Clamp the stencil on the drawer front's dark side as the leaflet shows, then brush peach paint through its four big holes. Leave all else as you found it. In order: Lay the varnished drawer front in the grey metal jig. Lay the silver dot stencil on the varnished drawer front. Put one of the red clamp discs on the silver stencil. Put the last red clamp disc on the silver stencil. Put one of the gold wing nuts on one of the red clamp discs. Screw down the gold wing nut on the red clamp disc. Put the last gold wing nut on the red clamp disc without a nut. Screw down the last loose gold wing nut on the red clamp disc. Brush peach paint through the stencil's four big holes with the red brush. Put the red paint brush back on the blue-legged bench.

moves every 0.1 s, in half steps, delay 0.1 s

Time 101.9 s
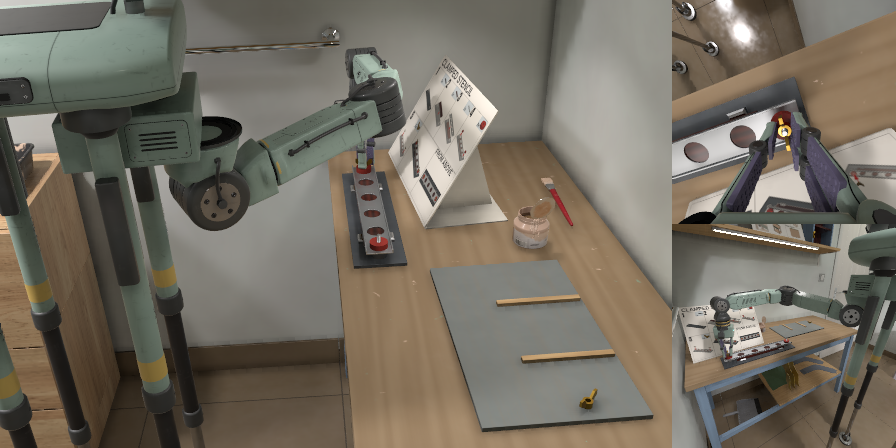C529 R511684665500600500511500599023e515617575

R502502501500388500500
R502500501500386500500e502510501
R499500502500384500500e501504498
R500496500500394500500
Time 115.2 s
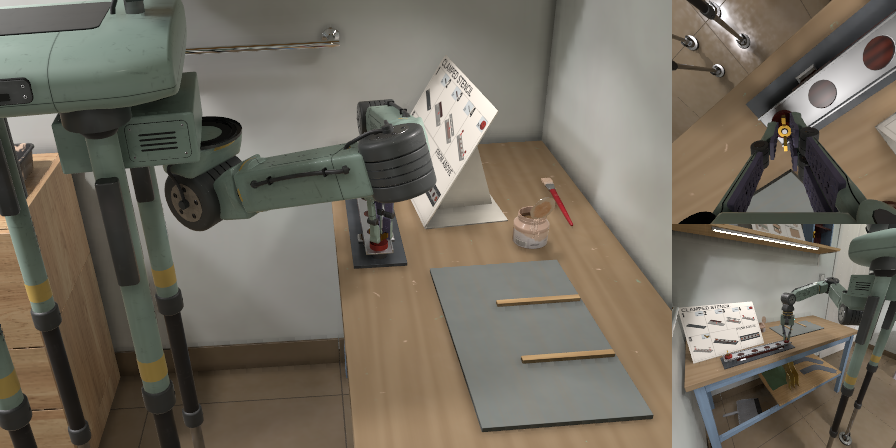C529 R514683573500600500567500574019e517603484

hold
R500496500500498500500
R500476500500484500500
R499460496500470500500
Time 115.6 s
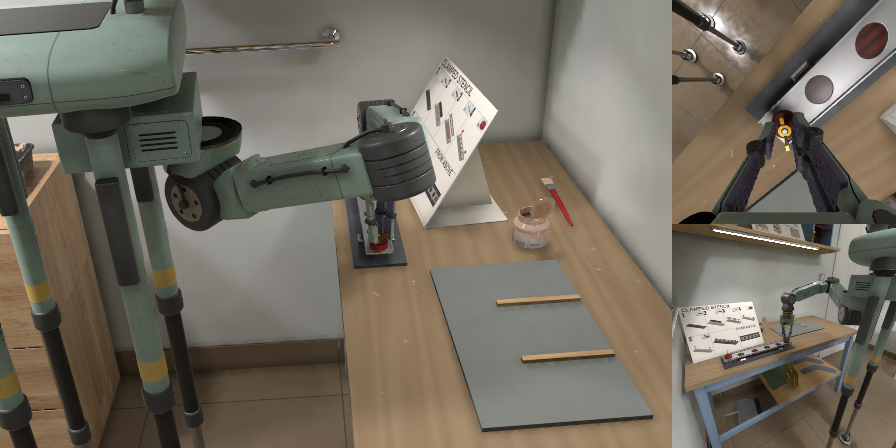C529 R515681573500600500565500576021e516603484

R489468477500462500500
R480492459500462500479
R485514465500462500500
R494524487500460500500
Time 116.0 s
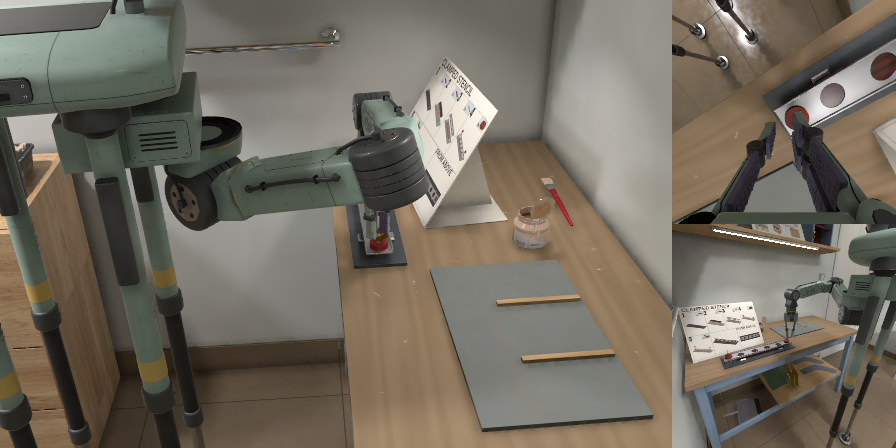C529 R512678567500600500542500591016e513605477

R475518517500460500500e516510521
R454508541500462500500
R473502554498462499500
R512500555500462500500
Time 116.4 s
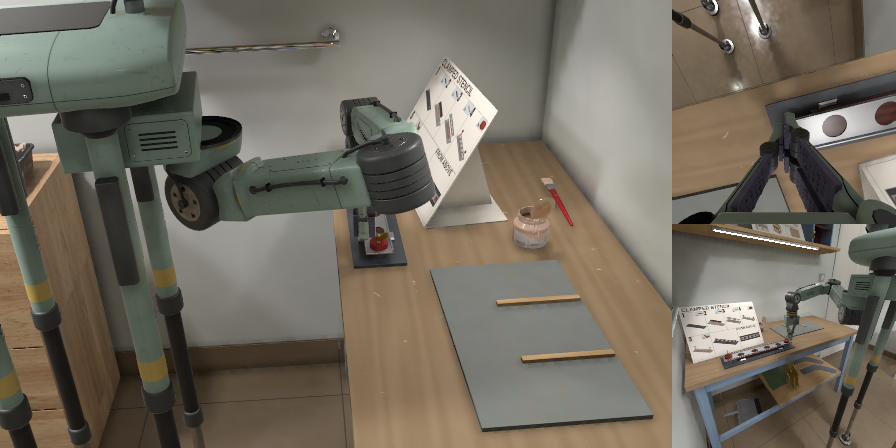C529 R506681573501600500515500599000e518607485

R557500543502462501500
R582500520502460501500e509520510
R582500489500460500500
R562500462500462500500
